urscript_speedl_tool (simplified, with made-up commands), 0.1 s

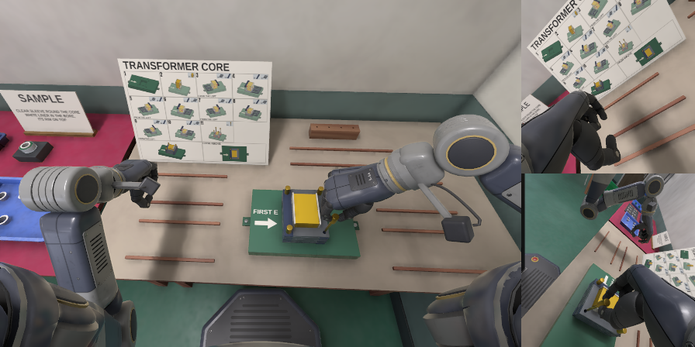R 151 419 185, 0 100 1, -100 0 4, 2, tips 16 34 124, 17 57 125, 7 45 63, -10 43 56, -22 41 51. L -270 480 278, -1 100 0, 0 0 -100, 16, tips 17 -25 106, 17 -69 107, 6 -43 74, -10 -40 66, -21 -39 60. Base. Head 0 55. Camera 593, 0 82 57, 100 0 0

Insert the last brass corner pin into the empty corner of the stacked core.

right: speedl(in_tool([-0.006, -0.001, 0.018, 0.00, 0.09, 0.00]), a=5)
right: rq_move(255)
right: set_thumb([0.000, 0.000, 0.000])
right: set_index([0.000, 0.000, 0.000])
right: set_middle([0.000, 0.000, 0.000])
right: set_ring([0.000, 0.000, 0.000])
right: set_little([0.000, 0.000, 0.000])
left: speedl(in_tool([0.000, 0.000, 0.000, 0.00, 0.00, 0.00]), a=5)
left: rq_move(212)
left: set_thumb([0.000, 0.000, 0.000])
left: set_index([0.000, 0.000, 0.000])
left: set_middle([0.000, 0.000, 0.000])
left: set_ring([0.000, 0.000, 0.000])
left: set_little([0.000, 0.000, 0.000])
set_base([0.000, 0.000, 0.00])
set_head([0.00, 0.00])
